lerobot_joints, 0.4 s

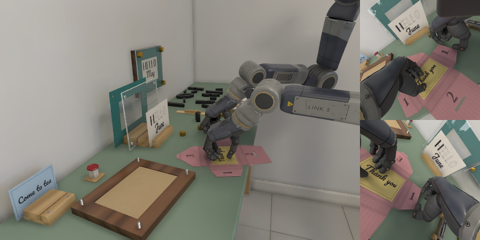R joints 21 14 -62 90 -3 -63 24, 450 -1 838, 0 -4 -100, 93 36 -1, 18, tips 17 24 106, 17 71 109, 6 43 75, -10 40 66, -21 39 59. L joints -7 -14 0 107 8 -55 4, 400 129 839, 0 -17 -99, -100 6 -2, 20, tips 15 -29 124, 21 -64 126, 4 -63 125, -12 -66 122, -28 -67 110. Torso joints 668. Base. Camera 257 795 1201, 36 -86 -35, -93 -37 -4
{"right_j1.pos": 20.9, "right_j2.pos": 13.8, "right_j3.pos": -62.4, "right_j4.pos": 89.9, "right_j5.pos": -3.5, "right_j6.pos": -63.2, "right_j7.pos": 23.5, "right_grip.pos": 19, "right_thumb_x.pos": 17.1, "right_thumb_y.pos": 23.7, "right_thumb_z.pos": 106.4, "right_index_x.pos": 16.6, "right_index_y.pos": 70.8, "right_index_z.pos": 108.6, "right_middle_x.pos": 6.3, "right_middle_y.pos": 43.3, "right_middle_z.pos": 74.6, "right_ring_x.pos": -9.7, "right_ring_y.pos": 40.0, "right_ring_z.pos": 65.9, "right_little_x.pos": -20.9, "right_little_y.pos": 38.9, "right_little_z.pos": 59.2, "left_j1.pos": -6.6, "left_j2.pos": -13.9, "left_j3.pos": 0.2, "left_j4.pos": 107.0, "left_j5.pos": 7.5, "left_j6.pos": -54.7, "left_j7.pos": 3.8, "left_grip.pos": 21, "left_thumb_x.pos": 15.2, "left_thumb_y.pos": -28.6, "left_thumb_z.pos": 124.0, "left_index_x.pos": 21.2, "left_index_y.pos": -64.4, "left_index_z.pos": 125.6, "left_middle_x.pos": 3.8, "left_middle_y.pos": -63.2, "left_middle_z.pos": 124.9, "left_ring_x.pos": -12.4, "left_ring_y.pos": -65.6, "left_ring_z.pos": 121.6, "left_little_x.pos": -27.9, "left_little_y.pos": -67.5, "left_little_z.pos": 109.7, "t1.pos": 668.3, "forward.pos": 0.0, "left.pos": 0.0, "turn_left.pos": 0.0}

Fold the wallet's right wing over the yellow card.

{"right_j1.pos": 21.4, "right_j2.pos": 14.4, "right_j3.pos": -61.9, "right_j4.pos": 91.4, "right_j5.pos": 2.3, "right_j6.pos": -63.2, "right_j7.pos": 23.4, "right_grip.pos": 19, "right_thumb_x.pos": 16.7, "right_thumb_y.pos": 23.4, "right_thumb_z.pos": 106.5, "right_index_x.pos": 16.6, "right_index_y.pos": 70.6, "right_index_z.pos": 107.6, "right_middle_x.pos": 6.3, "right_middle_y.pos": 43.3, "right_middle_z.pos": 74.7, "right_ring_x.pos": -9.8, "right_ring_y.pos": 40.0, "right_ring_z.pos": 65.6, "right_little_x.pos": -21.5, "right_little_y.pos": 38.8, "right_little_z.pos": 58.9, "left_j1.pos": -6.7, "left_j2.pos": -13.7, "left_j3.pos": 0.1, "left_j4.pos": 106.3, "left_j5.pos": 7.8, "left_j6.pos": -55.0, "left_j7.pos": 3.8, "left_grip.pos": 25, "left_thumb_x.pos": 15.3, "left_thumb_y.pos": -28.4, "left_thumb_z.pos": 124.1, "left_index_x.pos": 21.2, "left_index_y.pos": -64.3, "left_index_z.pos": 125.6, "left_middle_x.pos": 4.8, "left_middle_y.pos": -69.3, "left_middle_z.pos": 127.9, "left_ring_x.pos": -12.5, "left_ring_y.pos": -65.6, "left_ring_z.pos": 121.9, "left_little_x.pos": -27.8, "left_little_y.pos": -67.3, "left_little_z.pos": 109.7, "t1.pos": 667.6, "forward.pos": 0.0, "left.pos": 0.0, "turn_left.pos": 0.0}
